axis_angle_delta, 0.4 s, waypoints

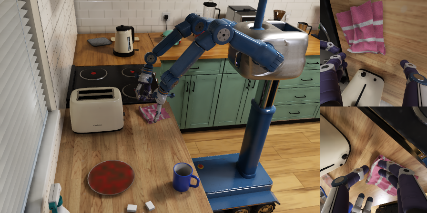R 714 13 79, 26 31 -91, -71 -58 -40, 21, tips 0 -20 145, 12 18 147, -12 18 146. L 671 147 87, 29 -29 -91, -10 94 -33, 125, tips 0 72 145, 12 -70 146, -12 -70 147. Camera 908 1398 931, -18 -82 -54, -98 19 5

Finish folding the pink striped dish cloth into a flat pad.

right position: -0.8 2.0 -2.6; rotation: 0.42 0.44 -0.80 21.3; thumb: 0.0 0.0 0.0; index: 0.0 0.0 0.0; middle: 0.0 0.1 0.0
left position: -3.7 0.7 -0.9; rotation: 0.66 0.68 0.32 12.8; gripper: 12.5; thumb: 0.0 0.0 -0.1; index: 0.0 0.0 0.1; middle: 0.0 0.0 0.0
